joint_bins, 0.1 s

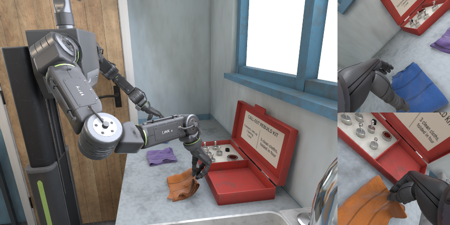R joints 31 40 -50 91 37 -71 39, 493 -220 64, -32 0 -95, 95 0 -32, 0, tips 13 32 106, 17 45 106, 3 44 107, -10 39 102, -23 40 92. L joints 8 70 -56 124 5 -51 77, 369 276 81, 0 0 -100, -100 -1 0, 81, tips 12 10 103, 18 -89 104, 3 -89 105, -11 -90 102, -23 -87 86. Torso joints 851. Base. Camera 348 -926 514, 8 96 -28, 99 -9 -5

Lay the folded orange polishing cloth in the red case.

131 127 128 125 131 126 126 0 128 128 128 128 128 128 128 128 128 128 128 128 128 128 128 128 128 128 128 128 128 128 255 128 128 128 128 128 128 128 128 128 128 128 128 128 128 128 128 128 128 128
